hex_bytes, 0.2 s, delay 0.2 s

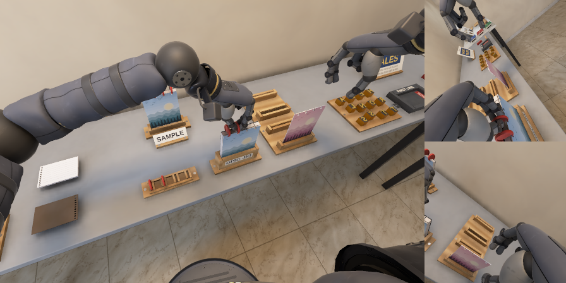R 287 283 371, 0 100 1, -36 -1 93, 40, tips 15 19 125, 24 75 126, 6 74 125, -10 40 66, -21 39 60. L 61 379 339, 9 100 4, -92 9 -37, 0, tips 15 -40 123, 24 -54 125, 7 -54 124, -10 -43 56, -22 -42 51. Base. Camera 555, 0 80 60, 100 0 0

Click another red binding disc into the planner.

80080080080080080095C8008008008008008008008008008008008008008008007FC8037B6800800800FFF800800800800800800800800800800800800800800800800800800
